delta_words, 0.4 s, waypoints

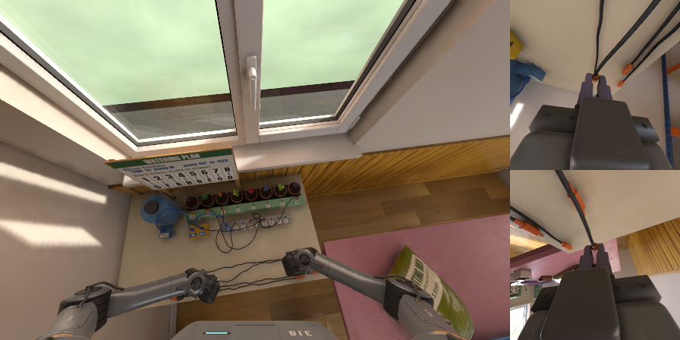R 269 955 -58, 57 82 6, 2 -9 100, 11. L -295 950 -145, -58 81 5, 7 11 -99, 12. Base. Head 0 66. Camera 1017, 0 91 41, 100 0 0

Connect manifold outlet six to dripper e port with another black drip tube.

R left 43 up 76 away 46 tipaway 8 cw 10 tipleft 20 close 11 L right 81 up 88 away 79 tipaway 11 ccw 11 tipright 20 close 12 B500500500
